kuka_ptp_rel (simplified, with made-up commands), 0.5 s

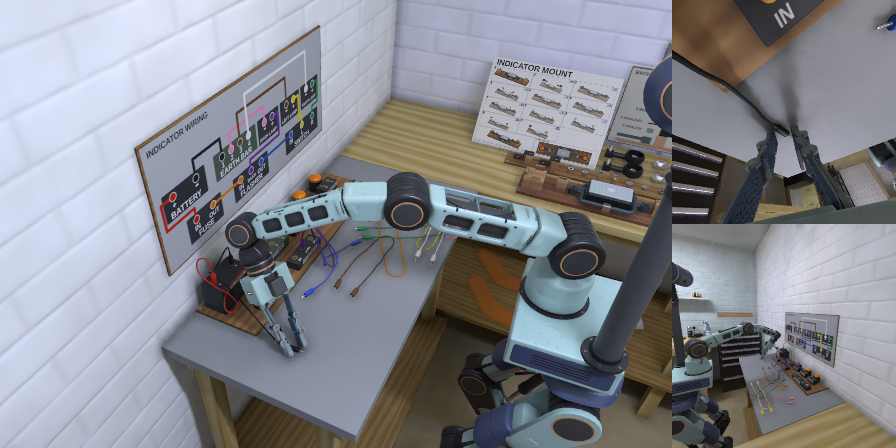R joints -20 69 -1 43 23 93 39, 543 287 27, -49 23 -84, -41 -91 -1, 26. Torso joints 340. Base. Camera 147 967 1009, 31 -71 -63, -92 -40 0

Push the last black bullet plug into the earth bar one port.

PTP_REL {A1 -0.54, A2 1.40, A3 0.08, A4 -2.89, A5 -1.19, A6 2.02, A7 -1.87}
